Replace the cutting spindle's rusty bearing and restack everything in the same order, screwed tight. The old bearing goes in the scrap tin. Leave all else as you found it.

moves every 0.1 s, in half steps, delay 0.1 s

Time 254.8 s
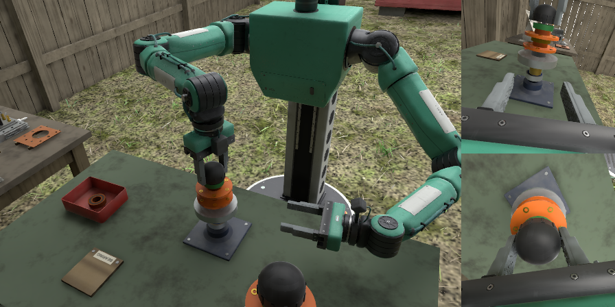C534 R487626413500600499580501560056e445579496 L530645399406500534534500594066e653647440

R500498503502614499500e503498500
R500498503502614499500
R500498503502614499500
R500498503502616499500e503498500
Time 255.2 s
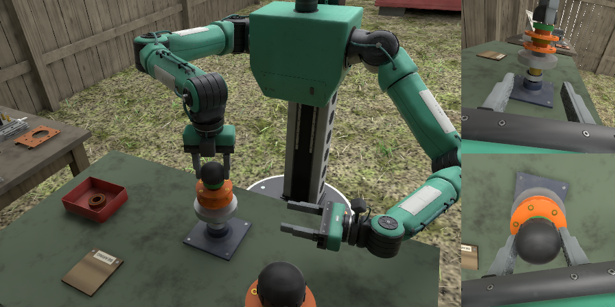C534 R487626413499600499598501482056e445577496 L530645399406500534534500594066e653647440

R500498503500616497500
R500498503500614497500e503496497
R500498503500614497500
R500498503499614498500e503494497
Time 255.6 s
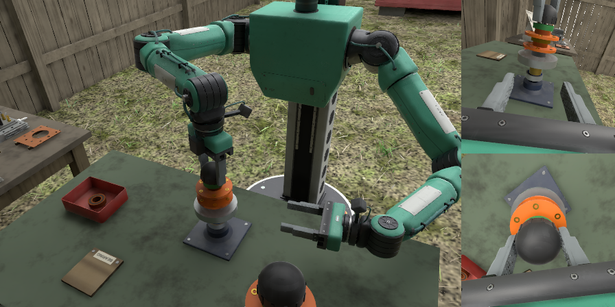C534 R487626413499600500553500415056e445576496 L530645399406500534534500594066e653647440

R500498503499616498500
R500498503499614498500
R500498503499612498500e501492502
R500498503499592498500
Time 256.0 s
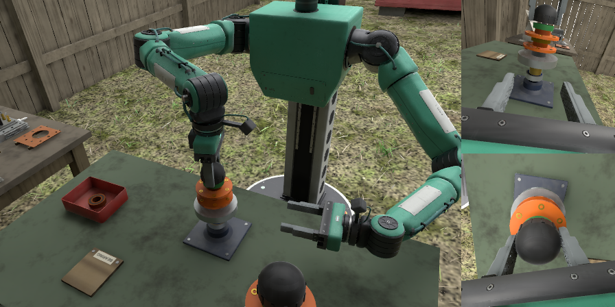C534 R487626413499600500475500403056e446575496 L530645399406500534534500594066e653647440

R500498503499564498515
R500498503499514498500
R498498504500466500500
R498500504500424500500
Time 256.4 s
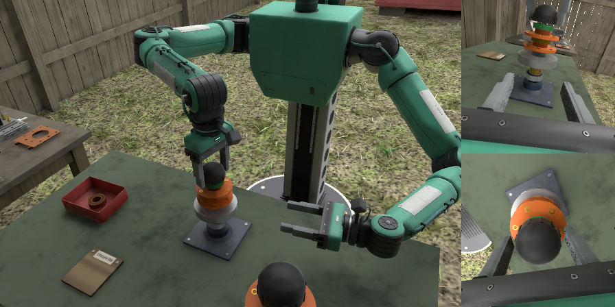C534 R487626413500600500435500424071e446574496 L530645399406500534534500594066e653647440

R500498503499398498500e503508495
R500498503499388498500
R500496503498386501500
R500500503498384501500e505510493
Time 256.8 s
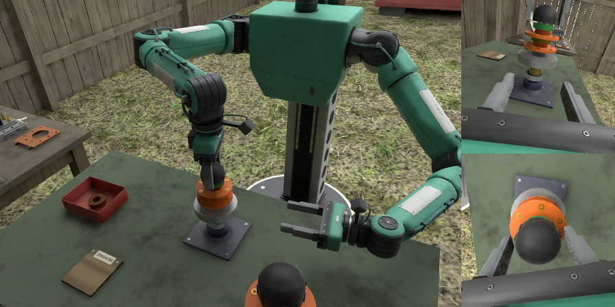C534 R487626413500600500494500400071e445575496 L530645399406500534534500594066e653647440

R500498503500384500500
R500498503500386500500
R500498503499386498500e502506499
R498500504500386500500
